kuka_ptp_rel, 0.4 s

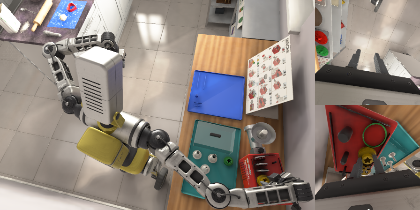R joints 82 112 -82 55 -74 98 -114, 126 -713 1061, 14 22 -97, -85 53 -1, 31. L joints 113 52 -98 114 -73 94 -103, 389 204 1125, 0 0 -100, -27 96 0, 40. Torso joints 481. Base. Camera -113 -379 2076, 34 25 -90, 43 -90 -9

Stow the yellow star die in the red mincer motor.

R: PTP_REL {A1 0.05, A2 -0.06, A3 -0.38, A4 -0.10, A5 0.17, A6 -0.20, A7 -0.12}
R: GRIP(42.7)
L: PTP_REL {A1 0.01, A2 -0.05, A3 0.01, A4 -0.02, A5 0.02, A6 0.02, A7 0.03}
